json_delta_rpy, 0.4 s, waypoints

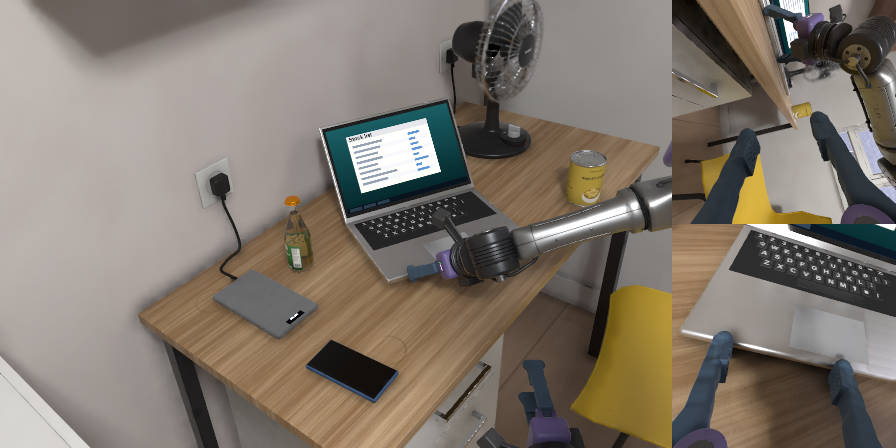R 616 -396 22, 69 -32 -64, -42 -91 0, 100. L 349 -259 7, 65 -76 1, -1 0 100, 55. Camera 80 354 743, 61 -56 -56, -71 -69 -8

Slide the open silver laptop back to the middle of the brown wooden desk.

{"right": {"position": {"x": 4.8, "y": -11.5, "z": -4.7}, "rotation": {"roll": 0.0, "pitch": 0.0, "yaw": -0.1}}, "left": {"position": {"x": 0.6, "y": -0.3, "z": -0.7}, "rotation": {"roll": 0.1, "pitch": 0.1, "yaw": 0.0}}}
